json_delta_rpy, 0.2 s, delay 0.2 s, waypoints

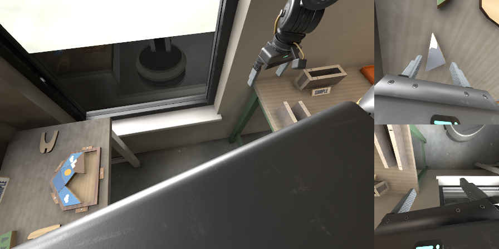R 390 -450 327, 0 0 -100, 0 100 0, 110. L 133 628 41, 0 0 -100, -15 -99 0, 70. Base. Camera 109 -26 777, 43 -19 -88, -40 -92 0

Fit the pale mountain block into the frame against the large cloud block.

{"right": {"position": {"x": 0.1, "y": 0.2, "z": 0.1}}, "left": {"position": {"x": -1.2, "y": -0.3, "z": -13.2}, "rotation": {"roll": 0.0, "pitch": -0.1, "yaw": 0.4}}}
